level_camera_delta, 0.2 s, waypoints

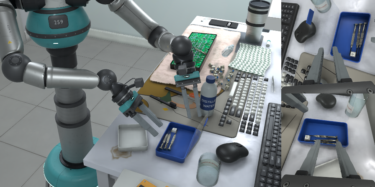R 52 681 786, 71 65 -26, -35 1 -94, 39. L 178 651 823, 20 84 -51, -97 25 5, 22. Camera 741, 0 57 82, 100 0 0

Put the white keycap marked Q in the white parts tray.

R414486485499501500500 L486509501496466506500
